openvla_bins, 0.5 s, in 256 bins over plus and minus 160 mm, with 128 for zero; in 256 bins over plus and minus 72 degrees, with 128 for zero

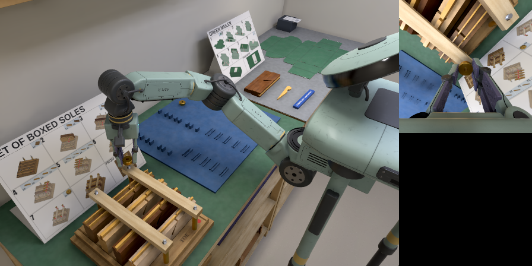R -216 73 914, -4 77 64, -99 3 -10, 28. Base. Camera 831, 3 -77 -64

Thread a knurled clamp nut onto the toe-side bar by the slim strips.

129 134 131 128 128 127 40 128 128 128
